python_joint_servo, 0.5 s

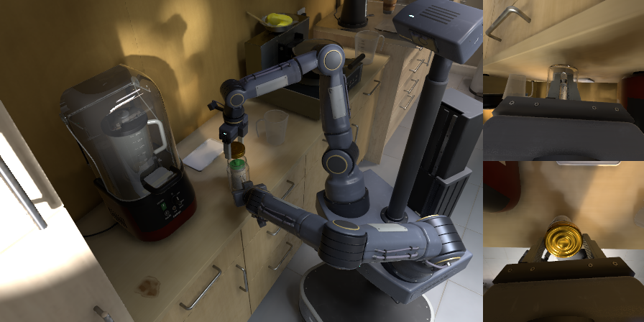R joints 50 1 40 94 -24 79 -130, 381 -379 181, 5 -7 -100, -84 -54 0, 74. L joints -16 68 43 83 -15 24 -54, 392 -306 42, -13 -81 -58, 99 -16 0, 12. Torso joints 397. Base. Camera 732 514 957, -29 -70 -66, -89 44 -8
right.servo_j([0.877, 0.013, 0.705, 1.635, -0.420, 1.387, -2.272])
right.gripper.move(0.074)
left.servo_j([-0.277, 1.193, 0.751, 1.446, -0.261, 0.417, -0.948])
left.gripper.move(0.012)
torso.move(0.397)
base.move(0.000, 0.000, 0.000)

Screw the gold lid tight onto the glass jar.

right.servo_j([0.867, -0.003, 0.708, 1.708, -0.423, 1.331, -2.259])
right.gripper.move(0.062)
left.servo_j([-0.274, 1.194, 0.754, 1.447, -0.260, 0.414, -0.950])
left.gripper.move(0.000)
